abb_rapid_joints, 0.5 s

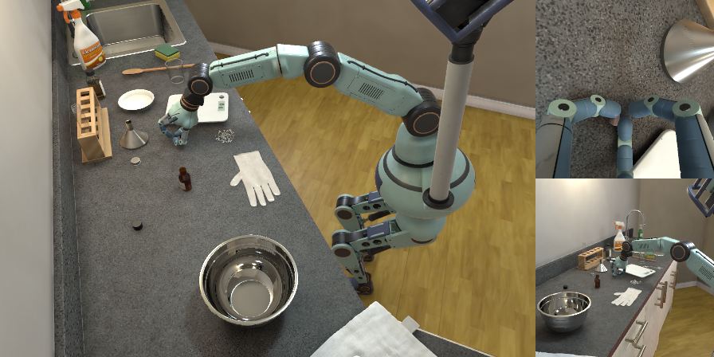R joints -14 46 46 -3 48 63, 743 180 7, 47 11 -87, 60 -77 23, 12, tips 0 -14 133, 12 7 133, -12 7 132. Torso joints 161. Camera 231 1058 838, 15 -67 -73, -98 -20 -1
MoveAbsJ [-13.7,46.0,45.9,-3.4,48.1,63.2], vmax, fine, tool0;
g_MoveTo 12.1;
Set_thumb [0.0,-14.1,132.7];
Set_index [12.1,7.0,133.0];
Set_middle [-12.1,7.2,132.4];
Set_torso [161.1];

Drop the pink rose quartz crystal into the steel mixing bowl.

MoveAbsJ [-13.7,42.6,51.2,-2.9,50.5,62.6], vmax, fine, tool0;
Set_thumb [0.0,-14.0,133.2];
Set_index [12.2,7.3,133.1];
Set_middle [-11.7,6.6,132.8];
